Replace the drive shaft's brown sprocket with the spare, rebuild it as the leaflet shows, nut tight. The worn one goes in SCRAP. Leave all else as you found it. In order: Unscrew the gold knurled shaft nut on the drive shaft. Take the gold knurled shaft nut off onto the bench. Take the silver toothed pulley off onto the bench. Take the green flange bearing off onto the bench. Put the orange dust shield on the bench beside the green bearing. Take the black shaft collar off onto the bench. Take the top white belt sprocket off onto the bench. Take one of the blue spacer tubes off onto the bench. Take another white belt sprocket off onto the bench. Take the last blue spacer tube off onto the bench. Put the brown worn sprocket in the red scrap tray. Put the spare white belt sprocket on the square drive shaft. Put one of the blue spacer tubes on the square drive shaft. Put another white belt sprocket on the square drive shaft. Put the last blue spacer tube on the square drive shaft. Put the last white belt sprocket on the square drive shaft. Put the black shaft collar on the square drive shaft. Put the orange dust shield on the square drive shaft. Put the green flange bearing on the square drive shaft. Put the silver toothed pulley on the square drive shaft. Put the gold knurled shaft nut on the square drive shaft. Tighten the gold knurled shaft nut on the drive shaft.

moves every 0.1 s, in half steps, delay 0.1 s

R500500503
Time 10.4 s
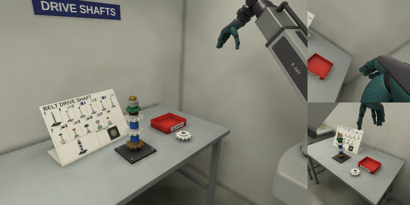C519 R594509499499600500445500584093t515490622i521603619m504605623r487605619l472601598e619477461

B501505500
B504518500
B508533500
B511541500
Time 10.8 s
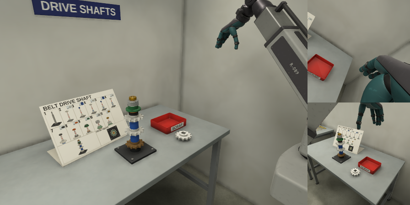C519 R591509497499600500445499584093t515490622i521603619m504605623r487605619l472601598e616477460

B510540500
B508531500
B504516500
hold
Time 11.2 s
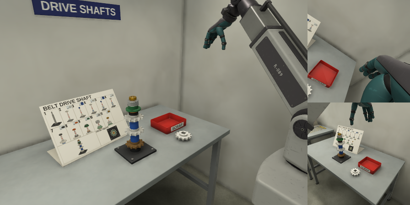C519 R574509492499600500445499584093t515490622i521603619m504605623r487605619l472601598e600477454

hold
hold
hold
hold
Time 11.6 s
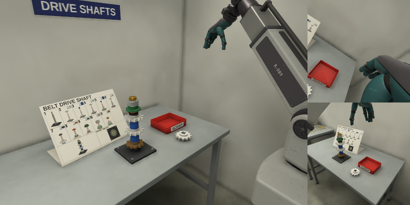C519 R575509492499600500445499584093t515490622i521603619m504605623r487605619l472601598e599477454

hold
hold
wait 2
R499502502e500500500
hold
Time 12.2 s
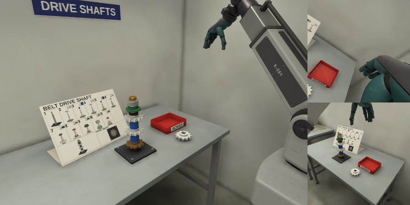C519 R575509492499600500445499584093t515490622i521603619m504605623r487605619l472601598e599477454

Re501498498
R500502503e501498498
Re501496498
Re501498498
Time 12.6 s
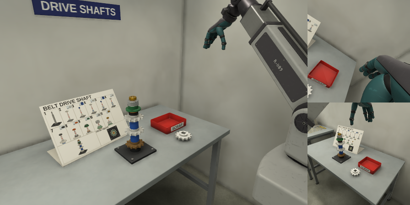C519 R575510492499600500445500584093t515490622i521603619m504605623r487605619l472601598e599476454

Re500496497
Re500496497
Re502496497
Re501498498
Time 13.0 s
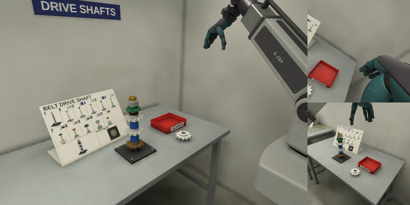C519 R575510492499600500445499584093t515490622i521603619m504605623r487605619l472601598e600476453

Re501496498
Re500494497
Re501494496
Re502496497
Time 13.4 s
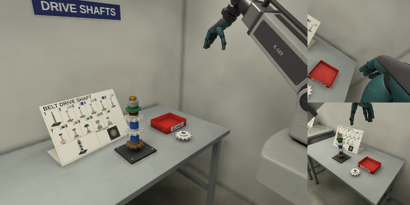C519 R575510492499600500445500584093t515490622i521603619m504605623r487605619l472601598e600475452

Re500496497
Re500494497
Re501492496
Re500496497
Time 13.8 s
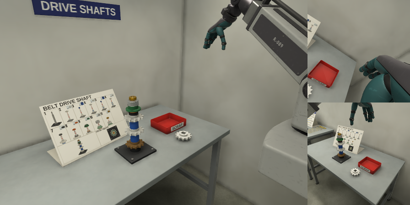C519 R575510492499600500445499584093t515490622i521603619m504605623r487605619l472601598e600474452

hold
R499498502e500498500
hold
hold
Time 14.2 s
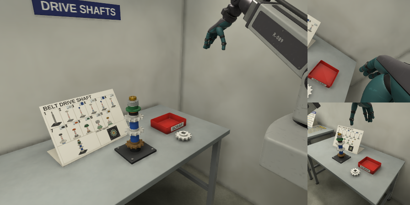C519 R575509492499600500445499584093t515490622i521603619m504605623r487605619l472601598e600473451

hold
R500500503
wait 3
Ri501500500r500493502l500498501
Ri502500500m501500500r500464501l501481507
Rm502500500r501442485l504457503
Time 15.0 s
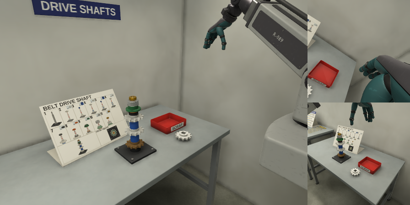C519 R575509492499600500445499584093t515490622i522603619m504605623r487601621l472600599e600473451

Ri502500500m502500500r503438464l509439482
Rr504460461l509451468
Rr503483471l507473470
Rr501496487
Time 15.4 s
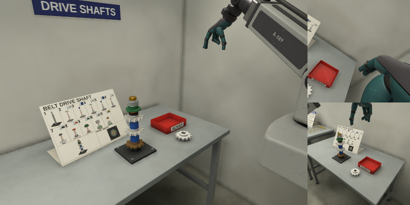C519 R575509492499600500445499584093t515490622i524603619m506605623r490536592l479540589e600473451

hold
R487500498500504500500t500504500i500497501m500496500r500500497l501500497
R469498492501512498500t500507500i500494502m500493500
R440504484501522498500t500510500i500491503m500490500
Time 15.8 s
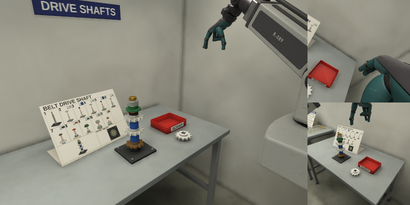C519 R574509492499600500446499584093t515491622i524603619m506604623r491532579l481532572e599473451

R413516477501532498500t500511500i500492502m500489500
R395528472502538497500t500511500i500491502m500489500
R387534469502540497500t500512500i500491501m500489500
R386538468501540498500t500510500i500491501m500489500
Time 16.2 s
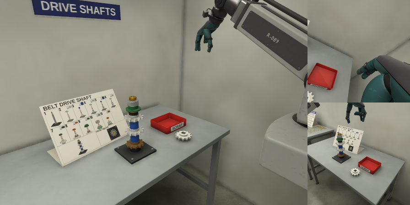C519 R557512487501600501466499594074t515503622i524593622m506592623r491532578l481532571e581475444

R388538467501542498500t500507500m500495500
R387540469501542498500t500506500i500495500m500495500
R387542469500540497500i500496500m500497500
R389544470500540497500t500498500i500496500
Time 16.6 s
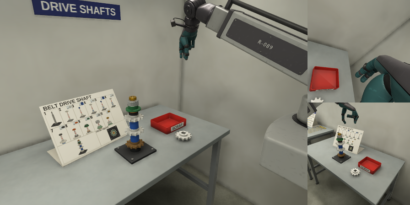C519 R530522478504600501500499600052t515515622i524583623m506581623r491532578l481532571e546483436

R392546470500540497500t500499500i500497500
R392548470500540497500t500497500i499500500m500499500
R392550470500540497500t501512498i499494500m500493499r500499498l501500498
R393552471498540499500t500501500i500499500m500499500r500499500l501500500
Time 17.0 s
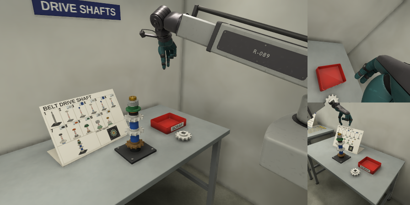C519 R509531472507600500526498597051t515514622i524580623m506580623r491532578l481532571e523489433

R395554472498540499500t500506499i500497500m500497499l501500500
R401556474498536499500t499496501i500502500m500503501r500500501
R409558477498532499500i500502500m500502500
R431554483498526499500
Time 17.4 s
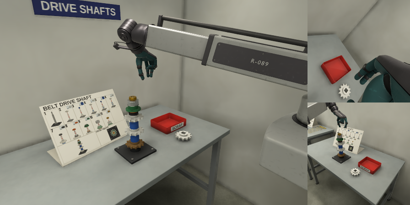C519 R487543465509600497553498585043t515519622i523577623m506576623r491531578l482532570e494498432

R456546489497516500500t500499500
R481530496497508500500m500501500
hold
hold
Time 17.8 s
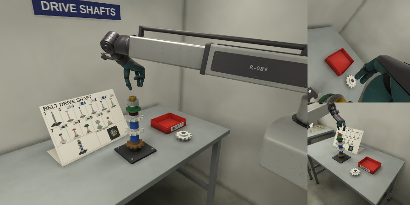C519 R476552462509599495564498577048t515516622i523579623m506579623r491531578l482532570e480506432

hold
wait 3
R502500504
hold
hold
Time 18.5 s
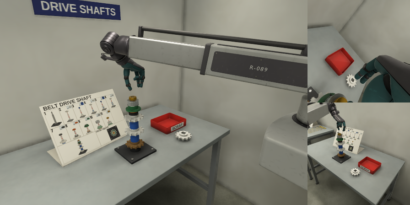C519 R476552462509599495564498577048t515516622i523579623m506579623r491531578l482532570e480506433

R499500502
R493512490500506500500
R486524478498512499500
R486534475498514499500
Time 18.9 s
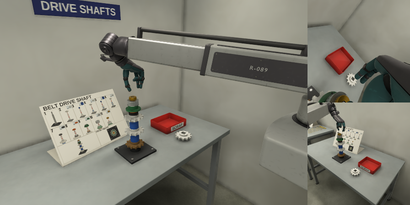C519 R475554460509599495566498575048t515516622i523579623m506579623r491531578l482532570e479507432

R488538479498512499500
R494536488
R498530496
R502516501
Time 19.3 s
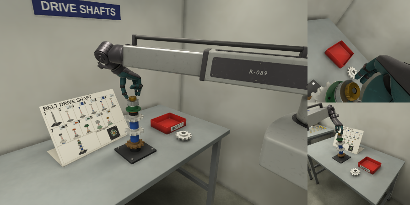C519 R473563456509599493571498570048t515516622i523579623m506579623r491531578l482532570e475515430

R500506503
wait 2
Rt500501500i500499500m500498500
Rt500504500i500496500m500495500
hold
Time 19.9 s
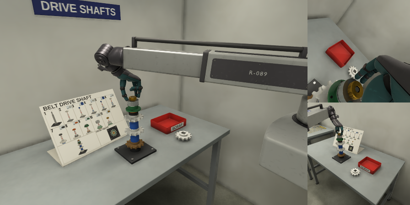C519 R473564456509599493571498570047t515517622i523579623m506579623r491531578l482532570e474516430

Ri500495500m500495500
Rt500504500i500494500m500495500
Ri500494500m500495500
Rt500504500i500494500m500495500
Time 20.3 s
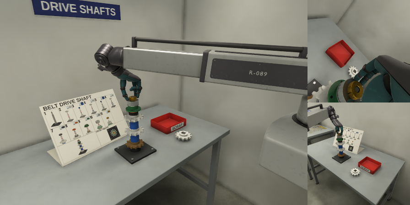C519 R473563456509599493571498570037t515521622i523573623m506573623r491531578l482532570e474515430

Rt500505500i500498500m500501500
Rt500505500m500501500
Rt500501500i500497500m500498500
Rt501515495i499487498m500488497r500500498l501500499
